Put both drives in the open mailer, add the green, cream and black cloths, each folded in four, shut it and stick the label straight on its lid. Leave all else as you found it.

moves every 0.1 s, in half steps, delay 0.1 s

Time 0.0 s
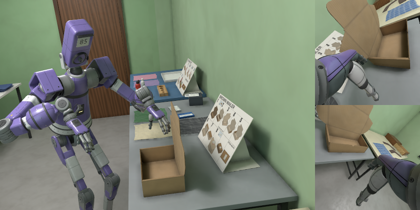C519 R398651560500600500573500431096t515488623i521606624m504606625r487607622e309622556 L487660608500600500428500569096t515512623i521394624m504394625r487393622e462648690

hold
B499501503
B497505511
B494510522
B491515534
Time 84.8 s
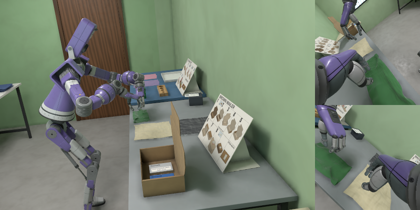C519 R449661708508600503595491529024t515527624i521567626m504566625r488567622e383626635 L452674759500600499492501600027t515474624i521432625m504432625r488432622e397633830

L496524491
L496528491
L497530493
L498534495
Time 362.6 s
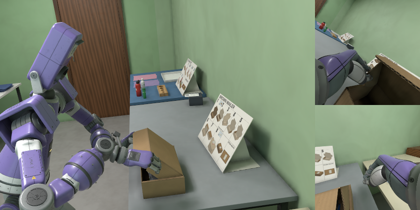C519 R487646492549576542583475450000t515540625i521553626m504551626r487551621e399629422 L473662580597520488482527405000t516465625i524450626m505453622r488444620e394652629

R521482502485484520500t502520492i499489495m500494497
R518482505485482520500t501511496i499493497m500497498
R517482508485482520500t500501500i500498500m501500500 Lt497484494i496515493
R516482515485482520500i500498499m501500500
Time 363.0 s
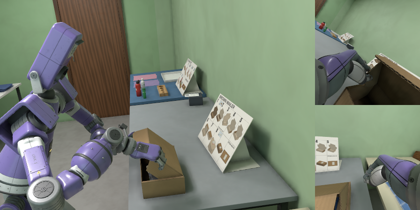C519 R491642492530588538592484465000t515544623i521553625m504549625r487551621e409624424 L473662580597520488482527405000t516465624i524449626m505453622r488444620e394652629

R514482522485482520500i500498499 Li496514494
R514482527485484520500t500502499m500499500 Lt496483494i494512495
R513482529483484521500 L499500498502500499500
R512482536483482521500i499497499 Li496515493
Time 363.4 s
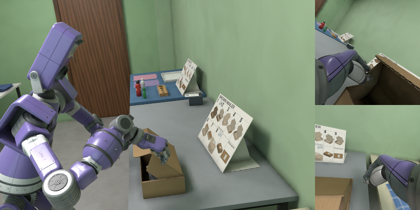C519 R493639496515594531597493476000t515543624i521553625m504550625r487551621e417623429 L473662580597520487482527405000t516465624i522449626m505453622r488444620e394652629

R512484541485482520500
R509484544485482520500
R507488545485484520500 Li494512495
R505490546485484520500
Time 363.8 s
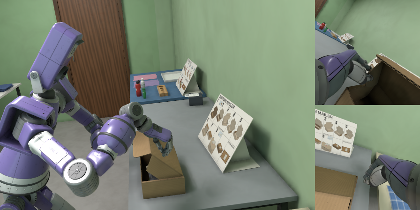C519 R494636504497598521599505489000t515542624i521553625m504550625r487551621e430620439 L473662580597520488483527405000t518466625i527451625m505454622r488444620e394652629

R504494547485482520500
R501496550486484517500 Lt497483494i496515493
R497502552488486517500 L501502502
R490512560487486515500e534486555
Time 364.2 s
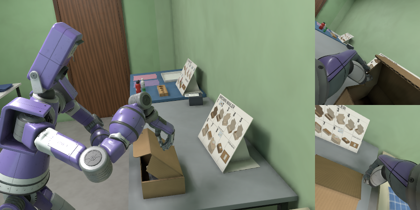C519 R494635514482598510598518499000t515542624i521553625m504549625r487551621e440616451 L473662580597520488483527405000t516465624i522449626m505453622r488444620e394652628

R486520566489488514500e527490556
R481526566490490511500
R482524561493490510500e516494545
R484522547494494507500e513488529
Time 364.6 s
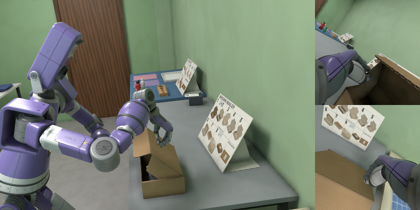C519 R491639526472596500596528505000t515542624i521553625m504549625r487551621e446614462 L473662580597520488483527405000t516465624i523450626m505453622r488444620e394652628

R489514534496496506500e510490522
R495508518e505496511
hold
hold
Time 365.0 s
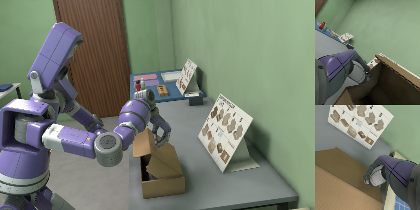C519 R489642532469595497595531507000t515542624i521553625m504549625r487551621e448613467 L473662580597520488483527405000t516465624i523450626m505453622r488444620e394652629

R500502500
hold
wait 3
Li497516493
hold
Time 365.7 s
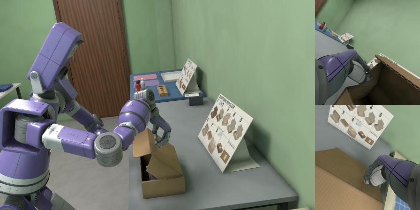C519 R489642532469595497595531507000t515542624i521553625m504549625r487551621e448613467 L473662580597520488483527405000t516465624i523450626m505453622r488444620e394652629

hold
R499498503t500499500i500501500m499503500r500504501
R498494505t500484502i501514502m499518503r500514502
R498486510t500471502i501531501m499537503r500532502
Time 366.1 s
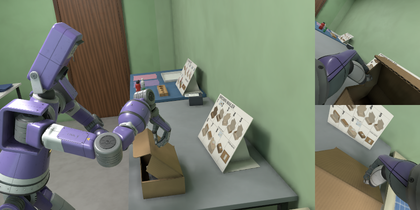C519 R488642532469595497595531507000t515542624i521554625m504551625r487553622e448612468 L473662580597520488482527405000t515465624i518450625m504453622r488444620e394652629

R496482511t500464500i500534500m500536500r500533500 Li501516492
R494480511499500498500m501523498r501524499
R492482512m501509497r501512498e505480502
R491484515501500497500e504476500
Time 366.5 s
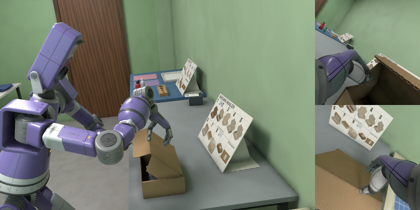C519 R488639534469595497595531507063t515509625i521586626m504587627r487585623e449611469 L473662580597520488482527405000t515465624i520450625m505453622r488444620e394652629

R491488515e504480500
R490494516501500497500e503484503
R487500515e503488501
R483498516501500497500e503486501
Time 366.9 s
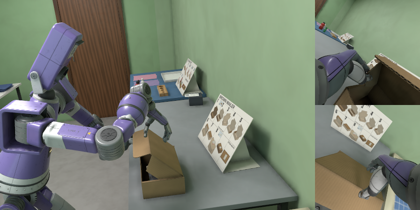C519 R486636537471596498595529507071t515503624i521589626m504589625r488590622e450607469 L473662580597520488483527405000t516465624i520450625m505453622r488444620e394652629

R481502517501500497500e502490504
R480500518e502494505 Lt497483494i499515493
R480500518499500498500e501498508
R477504517499500498500e502496505
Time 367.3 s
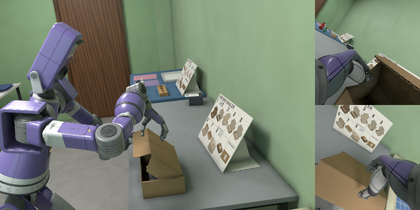C519 R482636541473596498596527507071t515503624i521589626m504589625r488590622e450605471 L473662580597520488483527405000t516465624i521450625m505453622r488444620e394652629

R479502516500500496500e502492504
R482504513e502492504
R483504512501500497500e501490502
R484510509501500497500e500496500
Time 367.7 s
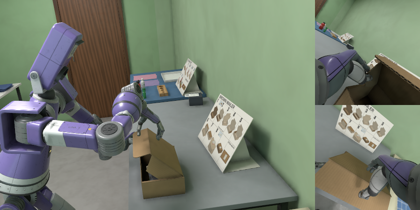C519 R478637544475597498597525507071t515503624i521589626m504589625r488590622e450604471 L473662580597520488483527405000t516465624i522450625m505453622r488444620e394652629

R488514508500500496500
R491520504500498496500
R495522502
R496522502
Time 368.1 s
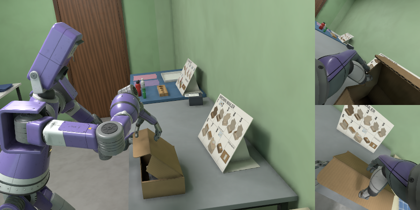C519 R475640545478598498597522508071t515503624i521589626m504589625r488590622e450605471 L473662580597520488483527405000t516465624i522450625m505453622r488444620e394652628

R498518501
R500514500
R500510500
R500506500 Lt496483493
